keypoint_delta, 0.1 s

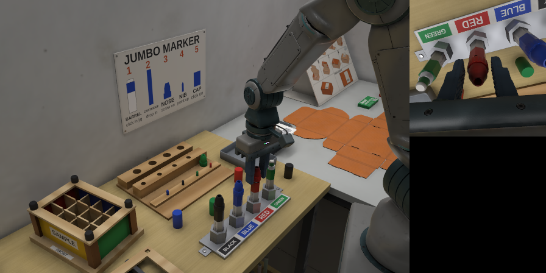R 129 545 767, 0 100 0, -80 0 -61, 33. Camera 652, 0 49 87, 100 0 0

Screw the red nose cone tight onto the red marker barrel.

R500499500489499510511499488
